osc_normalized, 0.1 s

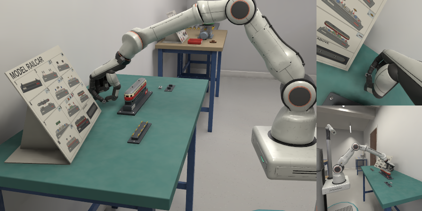R 794 -148 15, 0 0 -100, 97 -22 0, 0, tips 23 51 154, 26 79 158, 9 64 89, -14 61 79, -31 60 72. Base. Camera 486 1193 485, 6 -94 -34, -100 -6 0

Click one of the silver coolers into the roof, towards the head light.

[0.001, 0.000, -0.017, 0.000, 0.000, 0.000, 0.99, 0.000, 0.000, 0.000, 0.000, 0.000, 0.000, 0.000, 0.000, 0.000, 0.000, 0.000, 0.000, 0.000, 0.000, 0.000, 0.000, 0.000, 0.000]
